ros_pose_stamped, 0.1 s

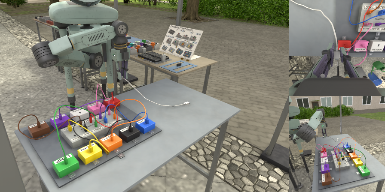R 477 121 195, 3 2 -100, 36 -93 -1, 17. Base. Camera 1501 -171 628, -82 34 -46, 37 93 3
pose: {position: {x: 0.4767, y: 0.1207, z: 0.1951}, orientation: {x: -0.983, y: -0.180, z: -0.019, w: 0.008}}
gripper: {position: 0.0171}
base: {forward: 0.0000, left: 0.0000, turn_left: 0.000}

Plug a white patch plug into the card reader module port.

pose: {position: {x: 0.5080, y: 0.0668, z: 0.1981}, orientation: {x: -0.984, y: -0.176, z: -0.032, w: 0.008}}
gripper: {position: 0.0135}
